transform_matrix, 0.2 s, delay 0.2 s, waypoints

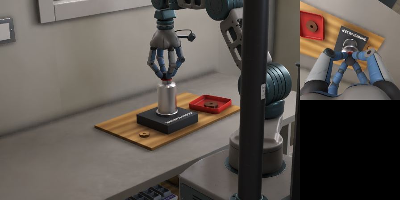R 594 -152 203, 0 0 -100, 31 95 0, 24, tips 0 -21 156, 22 0 156, 0 22 157, -22 0 156. Base. Camera -704 939 702, 74 -58 -33, -62 -78 -3
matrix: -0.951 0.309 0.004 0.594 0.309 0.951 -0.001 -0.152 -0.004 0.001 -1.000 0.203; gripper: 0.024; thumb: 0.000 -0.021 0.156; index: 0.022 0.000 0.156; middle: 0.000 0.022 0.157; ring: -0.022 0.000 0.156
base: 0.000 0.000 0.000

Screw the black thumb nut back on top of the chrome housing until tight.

matrix: -0.682 0.732 0.003 0.594 0.732 0.682 -0.003 -0.153 -0.004 0.001 -1.000 0.204; gripper: 0.009; thumb: 0.000 -0.010 0.151; index: 0.005 0.000 0.147; middle: 0.000 0.002 0.146; ring: -0.003 0.000 0.146
